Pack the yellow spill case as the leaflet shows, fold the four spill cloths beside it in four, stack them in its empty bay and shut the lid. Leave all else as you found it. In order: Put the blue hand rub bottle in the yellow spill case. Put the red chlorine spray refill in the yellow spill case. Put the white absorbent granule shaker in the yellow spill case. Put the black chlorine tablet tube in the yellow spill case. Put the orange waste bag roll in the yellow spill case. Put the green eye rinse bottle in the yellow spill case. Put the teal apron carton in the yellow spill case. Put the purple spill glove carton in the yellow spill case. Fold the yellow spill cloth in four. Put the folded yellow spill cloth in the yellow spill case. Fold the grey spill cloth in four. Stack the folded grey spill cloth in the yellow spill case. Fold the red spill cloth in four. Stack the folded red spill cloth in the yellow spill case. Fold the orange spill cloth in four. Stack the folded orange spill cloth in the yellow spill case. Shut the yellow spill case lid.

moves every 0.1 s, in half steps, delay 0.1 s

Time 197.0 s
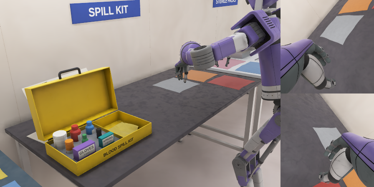C520 R640618706499600500401499512044t515517624i524576625m506576625r490540566e736555711 L560619634500600500531500405044t515482624i523424626m506424625r490460566e565565534

B503473500
B502476501
B502479500
B502482500
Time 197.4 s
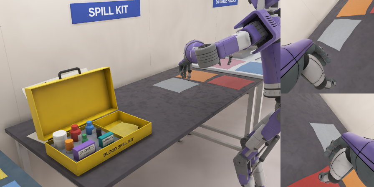C520 R646618715499600500401499512044t515517624i524576625m506576625r490540566e743555720 L566619643500600500531500405044t515482624i523424626m506424625r490460566e572565544

B502485500
B501488501
B501492500
hold
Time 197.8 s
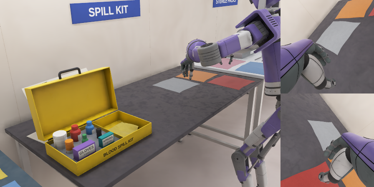C520 R650618720499600500401499512044t515517624i524576625m506576625r490540566e747555725 L570619647500600500531500405044t515482624i523424626m506424625r490460566e576565549

hold
hold
hold
hold
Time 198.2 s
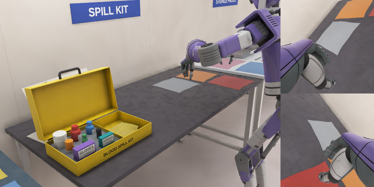C520 R650618720499600500401499512044t515517624i524576625m506576625r490540566e747555726 L570619648500600500531500405044t515482624i523424626m506424625r490460566e576565550

R489504505500504500500t500503500i500498500m500497500 L496504511500498500500t500497500i500503500m500503500
R476510509500508500500i500499500m500498500 L491508524500496500500t500496500m500502500r500500499
R457516516500512500500t501513498i499494499m500494498r500500498 L485516543500492500500t501486498i500507499m500506499r500500498
R440522524500516500500t500500501i499500500m500499500r500499500 L479522559500488500500t500498500i500502500m500501500r499500500
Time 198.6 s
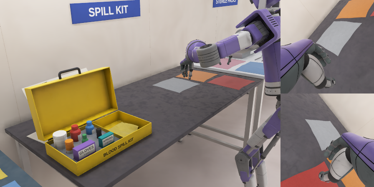C520 R647619721499600500401499516039t515520624i524575625m506574625r490540566e745556727 L569620651500600500533500405038t515479624i523427626m506426625r490460566e575567552

R426528531500522500500t501508499i500495500m500495499r500500499 L474526572501486502500t501491498i500506499m500506499r500500499
R419532534501524502500t500496501i501500501m500501501r500500501 L472528582501484502500t500505501i500498500m500499500r500500501
R415534536501526502500 L470532587501482502500
R415532536501526502500 L471532584501482502500m500497501
